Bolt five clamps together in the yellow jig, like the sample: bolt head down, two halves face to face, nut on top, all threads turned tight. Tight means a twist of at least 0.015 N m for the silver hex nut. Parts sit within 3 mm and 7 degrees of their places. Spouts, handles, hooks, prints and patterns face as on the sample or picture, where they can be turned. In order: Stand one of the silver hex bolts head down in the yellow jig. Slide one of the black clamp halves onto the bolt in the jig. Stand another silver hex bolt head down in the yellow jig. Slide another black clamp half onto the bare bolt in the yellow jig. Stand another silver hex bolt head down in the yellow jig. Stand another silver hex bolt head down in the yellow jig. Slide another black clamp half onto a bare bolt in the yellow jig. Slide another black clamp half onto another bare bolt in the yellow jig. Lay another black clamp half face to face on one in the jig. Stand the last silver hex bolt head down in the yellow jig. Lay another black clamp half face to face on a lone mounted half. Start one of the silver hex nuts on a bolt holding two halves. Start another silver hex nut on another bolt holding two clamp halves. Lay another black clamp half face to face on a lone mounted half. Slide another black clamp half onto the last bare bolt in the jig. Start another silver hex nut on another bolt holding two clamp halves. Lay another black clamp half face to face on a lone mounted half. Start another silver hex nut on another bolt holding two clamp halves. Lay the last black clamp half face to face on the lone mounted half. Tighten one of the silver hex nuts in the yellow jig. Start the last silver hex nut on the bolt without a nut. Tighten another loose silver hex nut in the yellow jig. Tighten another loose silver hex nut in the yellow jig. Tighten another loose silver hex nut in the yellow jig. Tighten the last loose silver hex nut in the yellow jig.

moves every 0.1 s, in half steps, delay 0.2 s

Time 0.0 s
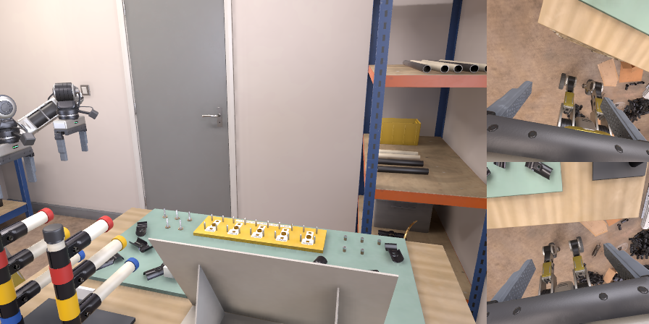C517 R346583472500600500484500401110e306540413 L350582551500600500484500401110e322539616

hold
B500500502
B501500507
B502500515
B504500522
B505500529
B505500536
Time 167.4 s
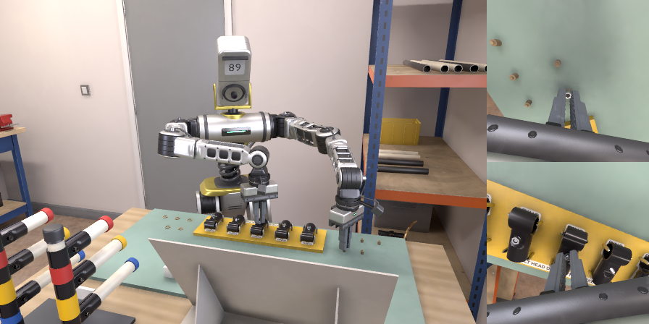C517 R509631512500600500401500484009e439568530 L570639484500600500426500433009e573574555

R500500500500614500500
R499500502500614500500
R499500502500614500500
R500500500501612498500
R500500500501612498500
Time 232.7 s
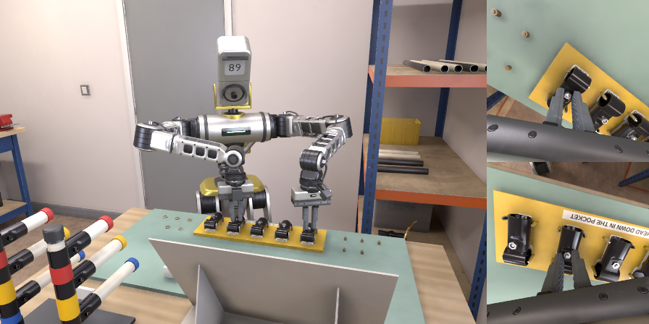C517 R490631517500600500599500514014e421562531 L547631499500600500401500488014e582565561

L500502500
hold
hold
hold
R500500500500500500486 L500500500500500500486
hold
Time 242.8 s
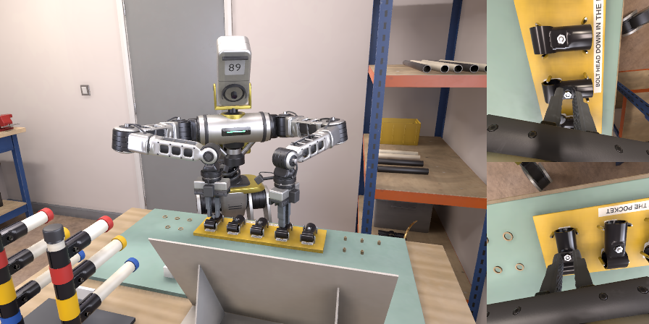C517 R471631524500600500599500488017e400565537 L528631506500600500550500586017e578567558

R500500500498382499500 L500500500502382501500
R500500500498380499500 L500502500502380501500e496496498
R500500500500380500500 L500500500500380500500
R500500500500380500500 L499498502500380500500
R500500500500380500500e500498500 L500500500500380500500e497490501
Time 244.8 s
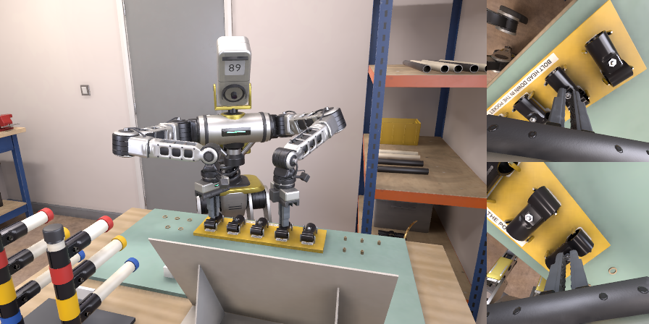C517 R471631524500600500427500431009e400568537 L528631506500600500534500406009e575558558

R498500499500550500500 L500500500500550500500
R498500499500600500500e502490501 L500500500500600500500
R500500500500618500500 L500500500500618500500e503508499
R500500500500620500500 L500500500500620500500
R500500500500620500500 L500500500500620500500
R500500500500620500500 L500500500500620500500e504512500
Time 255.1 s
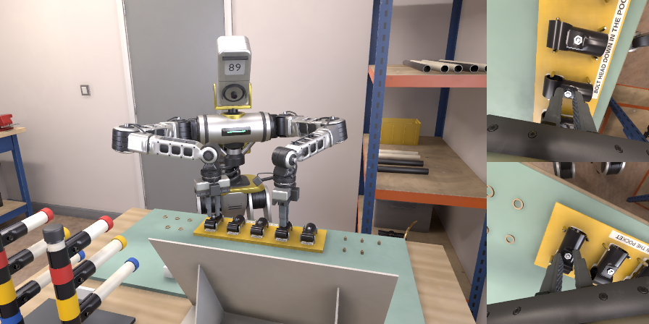C517 R471630524500600500591500542017e400565537 L528630506500600500526500597017e577566558

R500500500500380500500 L500500500500382500500e501492503
R500500500500380500500e500498500 L500500500500380500500
R500500500500380500500 L500500500500380500500
R500500500500380500500 L500500500500380500500
R500500500500380500500 L500500500500380500500e499490502
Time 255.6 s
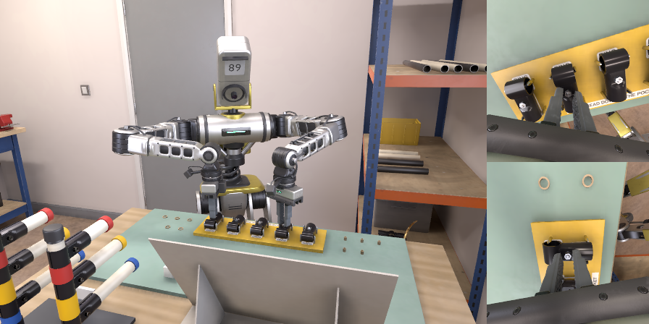C517 R471630524500600500502500600017e400567537 L528630506500600500424500565017e577564558

R500500500500380500500 L500500500500380500500
R500500500500380500500 L500498500499380502500
R500500500500382500500e500498500 L500500500499380502500e497488501
R500500500500382500500 L500500500500380500500
R500498500500380500492 L500500500500380500492
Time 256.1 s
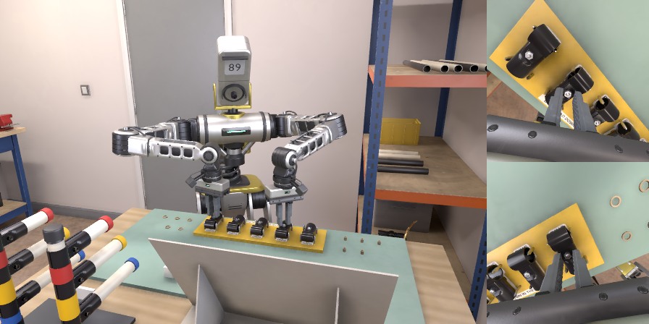C517 R471630524500600500410500545017e400568537 L528630506500600500408500460017e576562558

R500500500500380500500 L500500500500382500500e496488500
R500500500500380500500 L500500500500382500500
R500500500500380500500 L500498500500380500500e493482501
R500500500500388500500 L500500500500388500500
R500500500500430500500 L500500500500430500500
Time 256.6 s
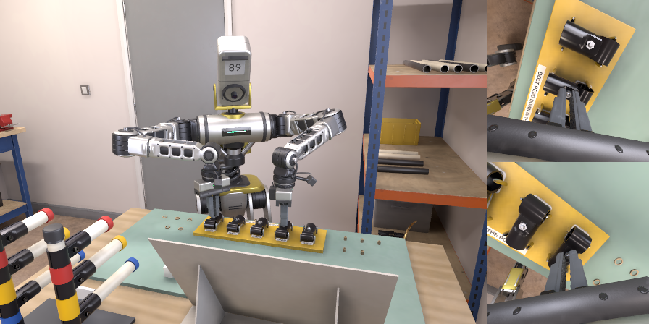C517 R471630524500600500421500439008e400568537 L528630506500600500496500400008e575559558

L500500500500474500500
R500500500500496500500
L500500500
hold
hold
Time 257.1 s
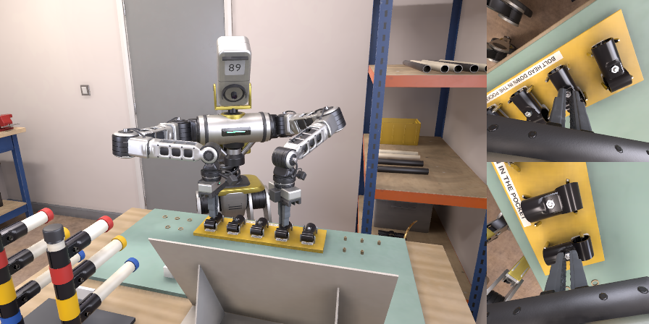C517 R471630524500600500463500407008e400569537 L528630506500600500548500412008e574557558

hold
R500504500e497494501 L500504500
R500508500500508500500 L500508500500508500500
R500506500500550500500 L500506500500550500500
R500504500500594500500 L500504500500594500500
R500504500500616500500 L500504500500616500500e504512500
R500506500502620501500e503496499 L500504500500620500500
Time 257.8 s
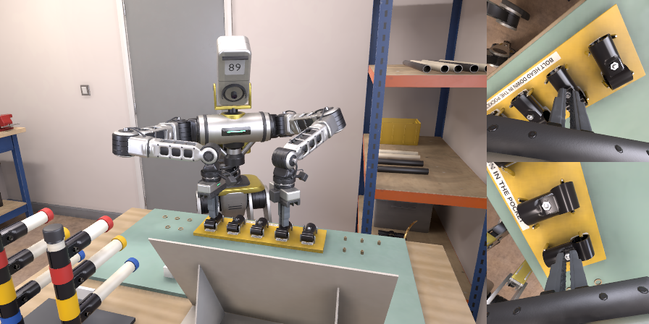C517 R471630524500600500449500414008e400569537 L528631506500600500534500406008e575558558

R498506499502622501500 L500504500500622500500
R498504499500622500500 L500504500500622500500
R500504500500620500500 L500504500501620498500e501512498
R500506500500620500500 L500506500501620498500
R500506500500622500500 L500506500501622498500e499510497
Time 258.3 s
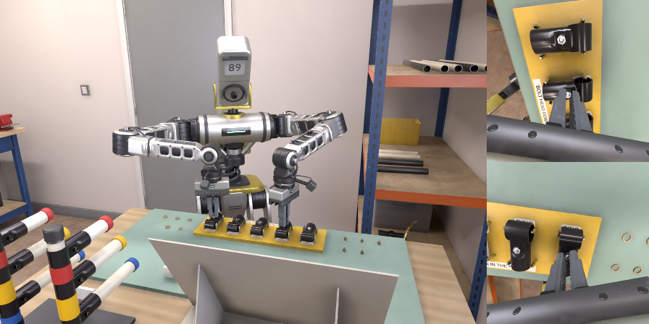C517 R471631524500600500400500506008e400568537 L528631506500600499431499427008e576562558

R500504500500622500500 L502504501500622500500
R500506500501620498500e500496500 L500506500502620501500e502506501
R499506502501620498500 L500506500501620498500
R497504501502622501500 L500506500501620498500
R500506500502622501500 L502506501500620500500
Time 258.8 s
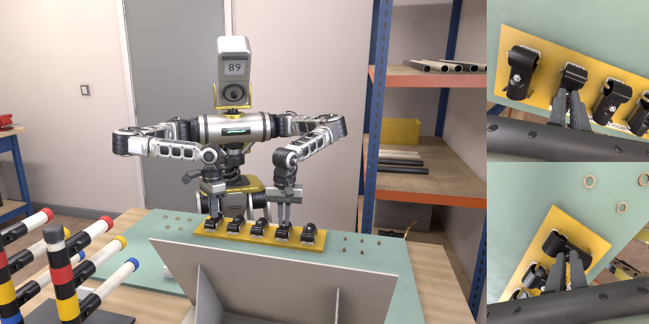C517 R471631524500600500462500592008e400567537 L528631506500600500405500530008e577564558

R500506500500620500500e503496499 L502506501500622500500e504506502
R500504500500620500500 L500506500501622498500
R500506500502620501500 L500506500501620498500
R500506500502620501500 L500506500500620500500e504506502
R500506500500622500500 L502504501500620500500
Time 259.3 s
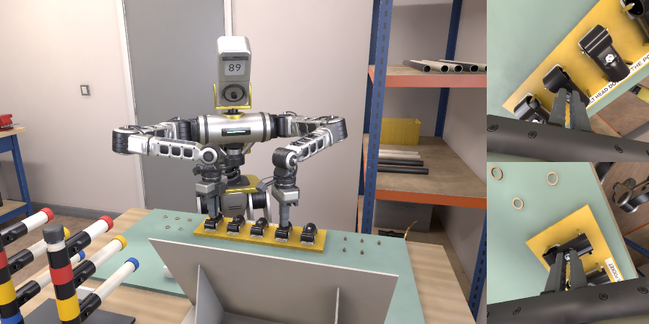C517 R471631524500600499567500575008e400567537 L528631506500600500485500599008e577566558

R500506500500622500500e500494500 L500504500501622498500
R500506500500620500500 L500506500501622498500
R500506500500620500500 L500506500500620500500
R500506500500620500500 L500506500500620500500e502504501
R500506500503622499500 L500506500500622500500
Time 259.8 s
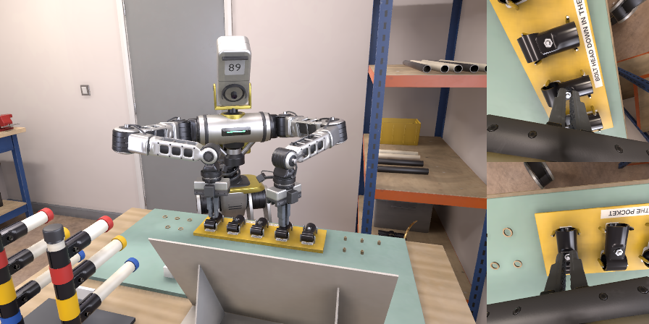C517 R471631524500600499596500473008e400566537 L528631506500600500583500556008e577567558

R500506500503622499500e500496500 L500506500501622498500
R500506500500612500500 L500506500501612498500
R500506500499570502500 L500506500500570500500
R500506500502526501500 L500506500502526501500
hold
